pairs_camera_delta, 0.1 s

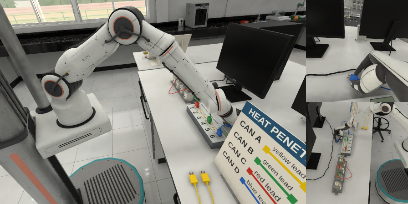R 406 111 816, 13 48 87, 98 7 -19, 7, tips 22 45 176, 22 85 178, 9 62 94, -14 58 84, -30 58 76. Camera 590, -4 -83 -56

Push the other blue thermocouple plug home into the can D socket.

position x=-1 y=-12 z=-9 rotation rx=+0.0 ry=+0.0 rz=-0.1 grip=-7 thumb thumb_x=+1 thumb_y=+10 thumb_z=-2 index index_x=+1 index_y=-10 index_z=-3 middle middle_x=+0 middle_y=+0 middle_z=-4 ring ring_x=+0 ring_y=+1 ring_z=-4 little little_x=+0 little_y=+1 little_z=-3
